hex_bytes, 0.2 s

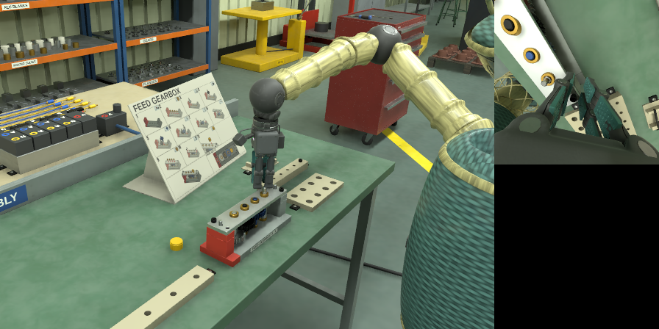R 66 593 1141, 0 100 0, -16 0 99, 20. Base. Camera 1527, 2 44 90, 100 -4 0

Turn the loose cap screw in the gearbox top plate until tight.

7EE82D7FD7FC804A61FFF800800800
